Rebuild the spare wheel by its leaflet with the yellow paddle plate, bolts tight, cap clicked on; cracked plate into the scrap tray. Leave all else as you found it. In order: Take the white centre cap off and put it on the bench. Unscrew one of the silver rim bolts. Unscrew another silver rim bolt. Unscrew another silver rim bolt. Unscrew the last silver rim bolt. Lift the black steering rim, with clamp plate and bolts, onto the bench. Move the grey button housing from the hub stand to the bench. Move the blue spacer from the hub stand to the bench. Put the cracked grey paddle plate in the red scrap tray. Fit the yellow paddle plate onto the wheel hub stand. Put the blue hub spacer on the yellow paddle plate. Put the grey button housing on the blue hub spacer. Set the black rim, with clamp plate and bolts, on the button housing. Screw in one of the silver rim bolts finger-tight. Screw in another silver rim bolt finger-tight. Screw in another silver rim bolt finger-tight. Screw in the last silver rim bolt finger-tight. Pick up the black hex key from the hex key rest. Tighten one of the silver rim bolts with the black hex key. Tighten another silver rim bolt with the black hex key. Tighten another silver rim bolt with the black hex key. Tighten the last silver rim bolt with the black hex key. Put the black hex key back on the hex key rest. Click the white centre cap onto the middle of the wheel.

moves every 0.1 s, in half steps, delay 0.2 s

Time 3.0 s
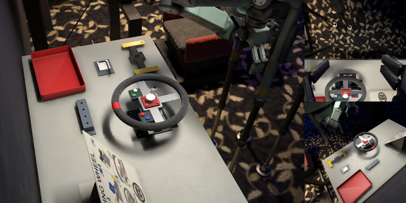C546 R587680479500600500534500406120e527656535

hold
B505501500
B517503500
B533505500
B545507500
B552508501
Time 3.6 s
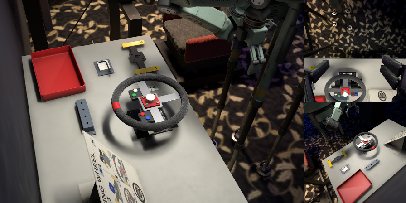C546 R582680476500600500534500406120e520656532

B551508501
B544507500
B530505500
B515503500
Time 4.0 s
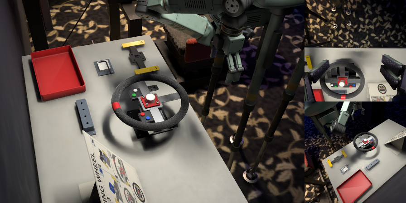C546 R562680465500600500534500406120e501656521

hold
hold
hold
hold
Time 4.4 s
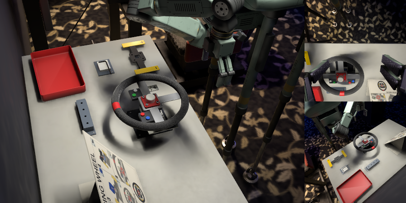C546 R559680464500600500534500406120e498656519

hold
hold
R474512502500522500460
R447524505500546500460
